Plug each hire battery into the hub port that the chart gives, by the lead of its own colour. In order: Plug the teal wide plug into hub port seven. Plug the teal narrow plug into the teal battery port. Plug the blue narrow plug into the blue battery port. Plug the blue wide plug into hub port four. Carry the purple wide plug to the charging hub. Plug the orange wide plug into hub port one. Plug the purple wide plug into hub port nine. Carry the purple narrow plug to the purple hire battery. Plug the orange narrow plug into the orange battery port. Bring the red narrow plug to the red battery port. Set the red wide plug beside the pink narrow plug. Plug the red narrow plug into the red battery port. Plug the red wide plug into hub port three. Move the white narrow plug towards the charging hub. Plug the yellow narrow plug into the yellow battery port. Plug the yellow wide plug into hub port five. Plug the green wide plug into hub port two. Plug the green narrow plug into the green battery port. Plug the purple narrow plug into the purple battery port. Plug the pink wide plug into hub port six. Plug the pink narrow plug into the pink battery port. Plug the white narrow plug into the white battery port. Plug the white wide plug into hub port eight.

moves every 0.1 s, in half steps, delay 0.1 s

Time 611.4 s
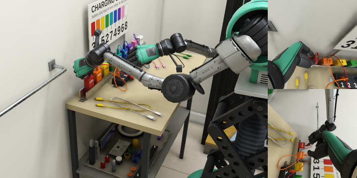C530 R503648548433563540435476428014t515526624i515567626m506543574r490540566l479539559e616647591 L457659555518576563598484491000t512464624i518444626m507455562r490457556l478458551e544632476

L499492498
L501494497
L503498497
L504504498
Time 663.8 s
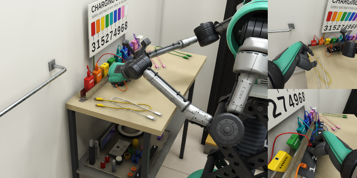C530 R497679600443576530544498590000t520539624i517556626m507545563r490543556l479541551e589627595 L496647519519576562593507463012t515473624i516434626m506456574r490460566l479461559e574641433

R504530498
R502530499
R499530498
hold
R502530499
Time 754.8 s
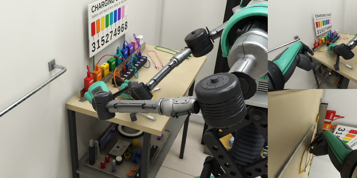C530 R507686551533557575409500541001t508533626i516554626m506544567r490542560l478540554e573622555 L484648481518578560553543427015t515474624i515432625m506457574r490460566l479461559e552592394

Ri503484494r500501498l500501498
Rm500501498
Rr499501499
hold
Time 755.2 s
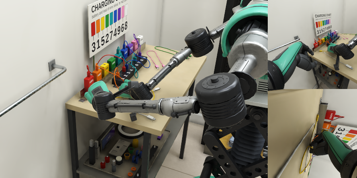C530 R507686551533557575409500541000t507534626i518553626m506544564r490543557l478542552e573622555 L484648481518578560553543427015t515474624i515432625m506457574r490460566l479461559e552592394

R501502502t508514496i500491497m500499502r500499501l501499501
R502500504t508502498i499504499m500498507r500498506l501498505
Rt508494498i498513499m500500508r500498508l501498507
R501496502t507493498i499513498m500500509r500499506l500499504
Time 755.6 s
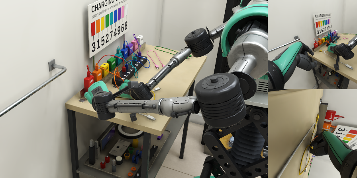C530 R507686551533557575409500541002t509533626i516556627m506544566r490542559l479540553e573622555 L484648481518578560553543427015t515474624i515432625m506457574r490460566l479461559e552592394

R500488500t503492499i498512499m500499504r500499504l500500502e504506505
R500476500t501496500i499505500m500499503r500500502l500500502e505504511
R502464499t500499500i499500500m500500501r500500502e498496521
R502454499r500500501
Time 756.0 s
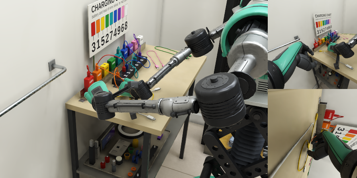C530 R507684552533558575409500541016t516525624i515569625m506543574r490540565l478539558e574623557 L483648481518578560553543427015t515474624i515432625m506457574r490460566l479461559e552592394

R501458502t499501500
R500468500
R500484500
hold
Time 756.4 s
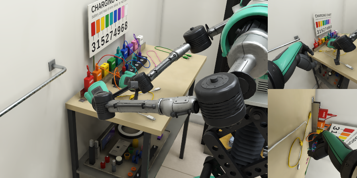C530 R507676552533558575409500541015t515526624i515568625m506543574r490540566l478539559e572621562 L483648481518578560553543427015t515474624i515432625m506457574r490460566l479461559e552592394

hold
hold
hold
R499508498t500503500i500497500
R498520495498498501500i501497500m500500499r500500499
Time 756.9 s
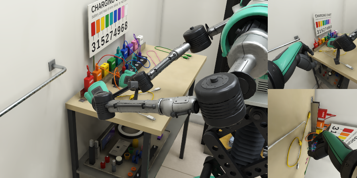C530 R507675552533558575409500541014t515526624i515568625m506543574r490540566l478539559e572621562 L484648481518578560553543427015t515474624i515432625m506457574r490460566l479461559e552592394

R494532492496496502500t500501500i500500501m499500500
R493540490496494502500i500499500
R495540493496496502500t500505499i500495499m500500499r500500499l501500499
R496532495497498503500t500501500i500498499m501500500r500500501l501500500
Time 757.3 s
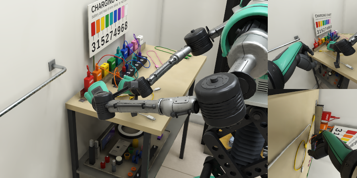C530 R506682550531559574408500538011t515528624i515566625m506543574r490540566l478539559e573622558 L483648481518578560553543427015t515474624i515432625m506457574r490460566l479461559e552592394

R497524499t501504499i501495499m500500499r500500499l500500499
R499516498t500498501i500501501m500500501r500500501l500500501
R500512500t500501500i500499500r500500499l500499500
R500508500t500506499i500495499m500500498r500500498l500500498
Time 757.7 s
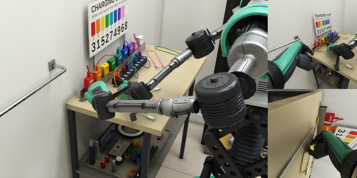C530 R505687549530560574407499538007t515531624i516563625m506543573r490540566l479539559e574624555 L484648481518578560553543427015t515474624i515432625m506457574r490460566l479461559e552592394

R503508501t501498501i500502501m500500501r500500501l501500500
Rt501496501i500503501r500500501l500500501
hold
Rt502495501
